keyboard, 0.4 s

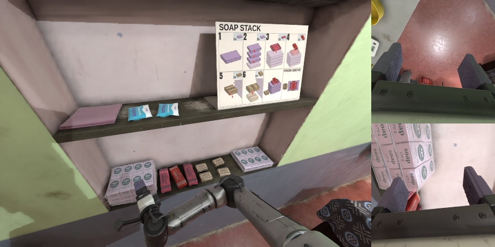R -186 538 285, -54 22 81, -12 -98 18, 91. L -506 306 -111, 0 100 0, 74 0 67, 94. Head -42 33. Camera 715, 0 54 84, 100 0 0

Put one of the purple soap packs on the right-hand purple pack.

R> a63 r7 w84 k3 e11 l1 x21
